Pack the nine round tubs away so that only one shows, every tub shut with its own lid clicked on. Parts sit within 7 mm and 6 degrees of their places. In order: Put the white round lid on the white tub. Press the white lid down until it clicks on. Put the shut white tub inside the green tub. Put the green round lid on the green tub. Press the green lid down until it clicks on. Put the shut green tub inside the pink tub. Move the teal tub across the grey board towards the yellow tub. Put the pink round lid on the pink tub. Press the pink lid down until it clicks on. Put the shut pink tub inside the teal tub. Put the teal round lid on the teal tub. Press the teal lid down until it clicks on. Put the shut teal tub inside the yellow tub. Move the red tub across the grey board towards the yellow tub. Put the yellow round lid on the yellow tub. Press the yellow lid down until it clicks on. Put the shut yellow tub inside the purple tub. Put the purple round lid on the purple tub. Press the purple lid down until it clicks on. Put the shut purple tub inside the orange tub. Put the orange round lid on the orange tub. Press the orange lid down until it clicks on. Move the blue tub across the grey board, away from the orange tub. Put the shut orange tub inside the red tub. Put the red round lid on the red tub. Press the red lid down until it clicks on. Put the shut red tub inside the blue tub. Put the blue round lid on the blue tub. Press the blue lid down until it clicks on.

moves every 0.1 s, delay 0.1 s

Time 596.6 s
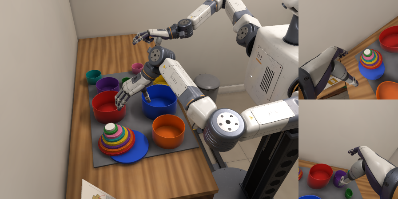C540 R489647518440577479420442516096t515488623i524605624m506606625r490540566l478539560e594613583 L482656430500600500598500519096t515512623i521394624m504394625r487393622l472396602e549626365

R494510481498505486500e468556493
R500515480502501482500e467553489
R504520483506497479500e469550486
R508521486509493479500e473545484
R511522491511490480500e479539484
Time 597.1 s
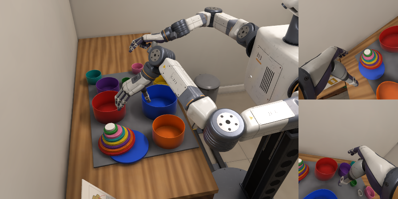C540 R488653510461590482408464518096t515488623i524605624m506606625r490540566l478539560e579638578 L482656430500600500598500519096t515512623i521394624m504394625r487393622l472396602e549626365

R512520495511488482500e483533484
R512518497511487484500e486526486
R512516498510486486500e489522488
R511514498509487488500e491518489
R509511499507488490500e493515491
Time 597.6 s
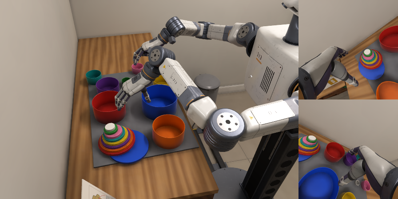C540 R495662508489599494401489495096t515488623i524605624m506606625r490540566l478539560e573650572 L482656430500600500598500519096t515512623i521394624m504394625r487393622l472396602e549626365

R508509499505490492500e495512492
R506506500503493494500e497509495
R504504500502496497500e498505497
Re499502499
hold
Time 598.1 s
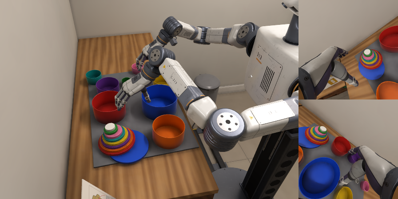C540 R498666508500600500402500482096t515488623i524605624m506606625r490540566l478539560e571654569 L482656430500600500598500519096t515512623i521394624m504394625r487393622l472396602e549626365

hold
hold
R498491498 L502491497
R495485494500500499500t500501500i500498501 L505483492t500499500r500502500l500501501
R488487484t500505501i500496501m500497500r500500499l501500499 L511481478t500494502i500503501m500502500
R480498474499500499500t500504501m500496500l501500500 L518489463t500496501i500504501m500505500r500504500l500503502
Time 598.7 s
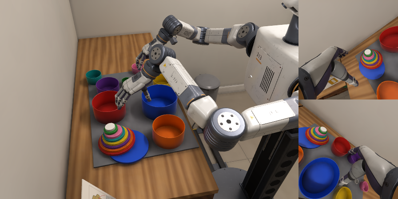C540 R497662507500600500402500482096t515488623i524605625m506606625r490540566l478539560e566654566 L483652429500600500598500518096t515511623i521394624m504394625r487394622l472396603e550624362

R474509466499500499500t500509502i500494501m500494500l500500499 L524499451t500490502m500502500r500503500
R471516462t500502501i500498500l500500501 L527505446t500498500i500504500m500504500r500504500e525507449
R471519461500500499500t500505501i500498500m500499500l500501500 L528508446t500495501i500503501m500501500r500503500l500502501e530507448
R471520462t500501500i500499500m500497500l500500501 L529507447t500489501i500507501m500504500r500505500l500503502e533506451
R471520463499500499500t500507501i500497501m500496500l500500499 L529508448t500499500i500501500m500501500e536508454
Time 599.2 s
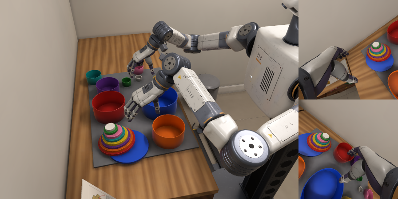C540 R486667492502600499402502482090t515495625i524599626m506600625r490540566l479539559e555660553 L493652408500600500598500519090t515504625i521400626m504399625r488399622l472399604e559627343

R470521463t500501499i500497500r500500501l501500500 L529509447t500491501i500505501m500503501r500505500l500504502e541508454
R470521462499500499500t500505500i500497500m500497500r500501500l501500500 L528509446t500504499i500501499m500505500r500503500e545506456
R471520462t500515501i500492501m500492500r500501498l500500498 L528508446t500501499r500504500l500503501
R471521462499500499500t500499500i500501500m500499500r500501500l500500501 L528508447m500504500
R471521463t500508500i500496500m500494500r500500499l500500499 L529508447t500500499i500503500m500505500r500504500l500503501
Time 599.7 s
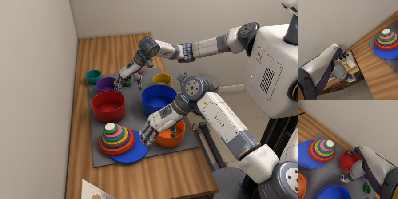C540 R471677473504600498402504481070t515507626i524592627m506593625r490541565l479539558e543664532 L508656380500600500598500518079t515499625i521406626m504405625r488406622l472406607e584630318

R471520463t500495498i500501499m500499500r500500501l500500501 L528508447t500497500i500505500m500505500r500503500l500502501
R470521462499500500500m500496500 L528508446t500496500m500505500r500505500l500504502
R471520462499500499500t500498499i500499499 L528508447t500496500i500504500m500504500
R472521464t500502500i500497500m500497500 L527508449t500493500i500503500m500502500r500504500l501503501
R475520469i500496500 L524510455t500481499i500510500m500505499
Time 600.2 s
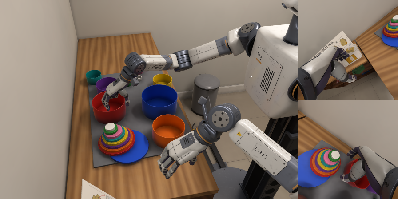C540 R458687455507600497402506481071t515504624i523591625m506589625r490541566l478539559e536663513 L522660355500600500598500518069t515495625i521411626m504411626r488412621l472410609e612630307

R480520475499500500500t500505500i500498500m500498500 L519512464t500497500i500502500m500501500l500502500
R486519483t500512500i500496500m500495499r500500498l501500498 L513513475t500492500i500506500m500505500l500501500
R490516490t500502500i500499500m500498500r500500501l501500500 L508512484t500508500i500497500m500501500
R495510495t500497500i500499500m500501500 L504508492
R498504498 Lm500499500
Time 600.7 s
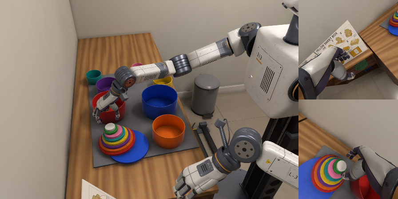C540 R450696445507600496402506481059t515512625i523587626m506585625r490540565l479539559e534662503 L529665342500600500598500518056t515487625i521417626m504416625r488413621l473412609e626627305

hold
hold
hold
R501508500t500502500m500499500
R502515500t500509500i500496500m500496500r500500498l500500499
R502518500t500503500i500499500m500498500r500500499l500500501
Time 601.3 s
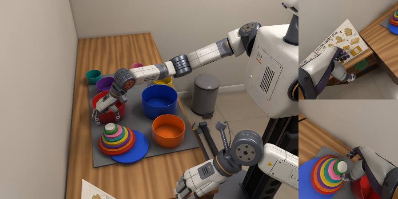C540 R450698445507600496402506481064t515508625i523587626m506587625r490541566l479539559e535663503 L530666341500600500598500519062t515492624i521415626m504415625r488413621l473412609e626627305

R501513500t500509500i500495500m500495500r500500498l500500499
R501511500t500501500i500499500m500499500r500500501l500500501
R501509500t500507500i500496500m500496500r500500499l500500499
R500506499t500502500i500496500m500496500r500500501l500500501
R500503499t500503500i500495500m500495500
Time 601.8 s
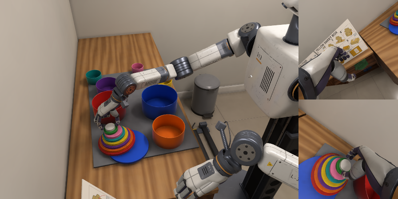C540 R451704445507600496402506481050t515517625i523582626m506582625r490540565l479539559e536665503 L530666341500600500598500519062t515492624i521415626m504415625r488413621l473412609e626627305

R500502500t500503500i500495500m501495500
Rt500504500i500495500m501495500
Ri500495500m500495500
R500500500t500501500i500499500m500499500
Rt500510498i500496499m500496499r500500499l501500499
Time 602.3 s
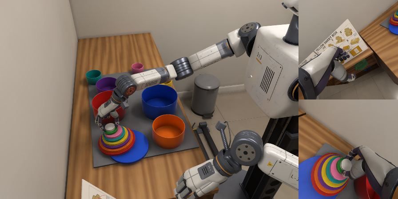C540 R451704445507600496402506481042t515518625i524576626m506576626r490540566l478539560e536665503 L530666341500600500598500519062t515492624i521415626m504415625r488413621l473412609e626627305

R500499500t501520495i499492498m500492497r500500497l501500497
R500495500t502524494i499489498m500489497
R500492500r500500497l501500497
R500488500i499488498m499488497r500500497l501500497
R500487500t502522494
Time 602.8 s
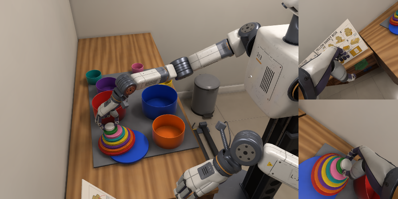C540 R451702445507600496402506481040t515521624i524575625m507576625r490540563l479539556e535664503 L530666341500600500598500519062t515492624i521415626m504415625r488413621l473412609e626627305

R500486500r500500497l500500498
R500489500r500500497l500500498
R500493500
Rr500501498l500501498
R500499500
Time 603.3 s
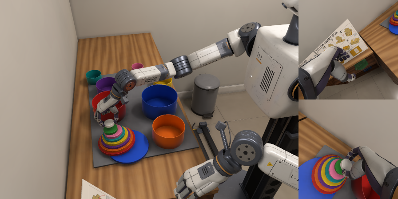C540 R451697444507600496402506481039t515521624i524575625m506576625r490540559l479539553e535663503 L530666341500600500598500519062t515492624i521415626m504415625r488413621l473412609e626627305

hold
Rr499501499l500501499
R501499505
R503497514501501501500
R507496527501502502500i498488498r500501499l500501499
R511497540501503503500e512510540
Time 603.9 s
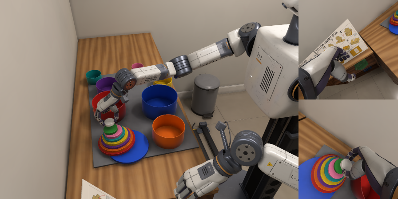C540 R451697447506600497402505482039t515521624i524575625m506576625r490542557l478541551e536664507 L530666341500600500598500519062t515492624i521415626m504415625r488413621l473412609e626627305

R513499552500504504500e516511549
R515501558500504504500
R515502561501504504500
R516503561501504504500
R516503561501504504500
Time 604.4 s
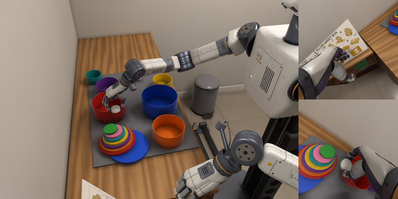C540 R457696473499600497401499488039t515521624i523575625m506576625r490542556l478542551e545669531 L530666341500600500598500519062t515492624i521415626m504415625r488413621l473412609e626627305

R516503561501504504500
R515503561501504505500
R515504562501504505500e534492546
R515505561501504504500
R515506561501505504500
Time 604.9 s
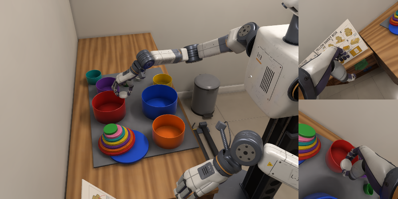C540 R464698502491600499401491495039t515521624i523575625m505576625r490542556l478542551e561667553 L530666341500600500598500519062t515492624i521415626m504415625r488413621l473412609e626627305

R516510560501505504500
R516512559501504504500
R515513559501504504500
R515514559501504504500
R515514560501504504500
